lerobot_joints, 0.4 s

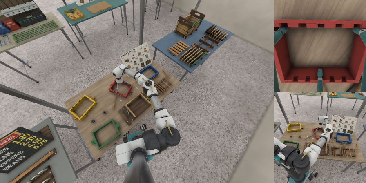R joints 87 5 -94 41 -92 81 15, 692 25 34, 0 -1 -100, -93 -37 0, 175, tips 0 -99 198, 84 52 198, -77 44 201. Torso joints 309. Base. Camera 100 -20 1053, 42 -11 -90, -26 -97 0
{"j1.pos": 86.5, "j2.pos": 5.3, "j3.pos": -94.3, "j4.pos": 41.0, "j5.pos": -91.7, "j6.pos": 81.1, "j7.pos": 14.5, "grip.pos": 100, "thumb_x.pos": 0.0, "thumb_y.pos": -98.8, "thumb_z.pos": 197.7, "index_x.pos": 83.8, "index_y.pos": 51.8, "index_z.pos": 198.1, "middle_x.pos": -76.7, "middle_y.pos": 43.6, "middle_z.pos": 201.1, "t1.pos": 308.8, "forward.pos": 0.0, "left.pos": 0.0, "turn_left.pos": 0.0}

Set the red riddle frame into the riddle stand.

{"j1.pos": 92.4, "j2.pos": 8.8, "j3.pos": -92.6, "j4.pos": 48.7, "j5.pos": -89.8, "j6.pos": 86.8, "j7.pos": 13.8, "grip.pos": 100, "thumb_x.pos": 0.0, "thumb_y.pos": -116.4, "thumb_z.pos": 189.6, "index_x.pos": 106.2, "index_y.pos": 50.8, "index_z.pos": 189.1, "middle_x.pos": -121.7, "middle_y.pos": 72.7, "middle_z.pos": 173.1, "t1.pos": 309.0, "forward.pos": 0.0, "left.pos": -0.1, "turn_left.pos": 0.0}
